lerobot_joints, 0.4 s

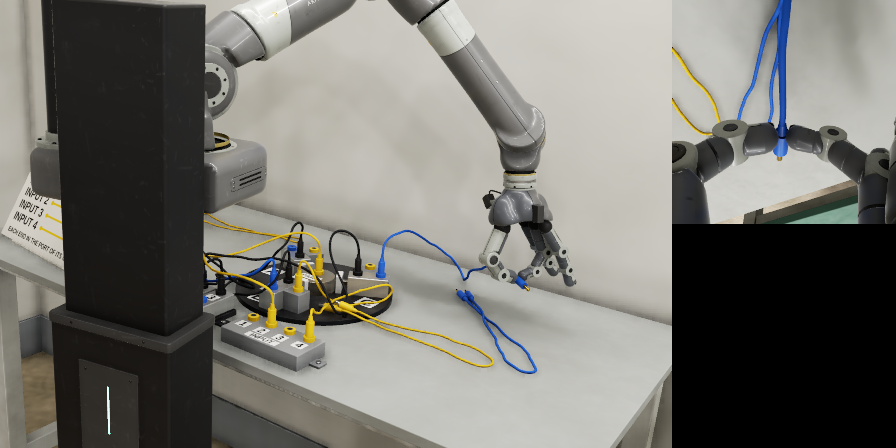R joints 32 55 -29 94 18 42 -40, 402 -498 115, -6 -12 -99, 74 -68 4, 5, tips 0 -17 158, 30 106 171, 0 12 161, -30 97 176. Torso joints 881. Base. Camera -1023 -729 636, 88 38 -30, 41 -91 6
{"j1.pos": 31.6, "j2.pos": 54.6, "j3.pos": -28.7, "j4.pos": 93.5, "j5.pos": 17.7, "j6.pos": 41.7, "j7.pos": -39.9, "grip.pos": 4, "thumb_x.pos": 0.0, "thumb_y.pos": -17.0, "thumb_z.pos": 158.3, "index_x.pos": 30.3, "index_y.pos": 106.1, "index_z.pos": 171.5, "middle_x.pos": 0.0, "middle_y.pos": 11.7, "middle_z.pos": 160.8, "ring_x.pos": -30.3, "ring_y.pos": 97.0, "ring_z.pos": 175.8, "t1.pos": 880.6, "forward.pos": 0.0, "left.pos": 0.0, "turn_left.pos": 0.0}

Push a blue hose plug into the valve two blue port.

{"j1.pos": 16.7, "j2.pos": 48.6, "j3.pos": -32.2, "j4.pos": 98.2, "j5.pos": 8.5, "j6.pos": 50.1, "j7.pos": -13.1, "grip.pos": 0, "thumb_x.pos": 0.0, "thumb_y.pos": 0.4, "thumb_z.pos": 147.2, "index_x.pos": 30.3, "index_y.pos": 107.4, "index_z.pos": 170.1, "middle_x.pos": 0.0, "middle_y.pos": -15.9, "middle_z.pos": 141.3, "ring_x.pos": -30.3, "ring_y.pos": 94.8, "ring_z.pos": 176.0, "t1.pos": 880.2, "forward.pos": 0.0, "left.pos": 0.0, "turn_left.pos": 0.0}
